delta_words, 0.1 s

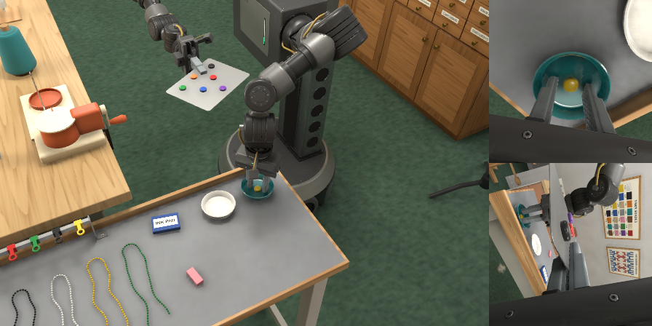R -121 756 1092, 47 0 -88, 0 -100 -1, 1. L 35 924 810, 0 100 0, -92 0 39, 32. Camera 946, 0 72 69, 100 0 0

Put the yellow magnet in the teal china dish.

R up 1 tipaway 0 close 1 L up 24 away 3 tipaway 1 tipleft 1
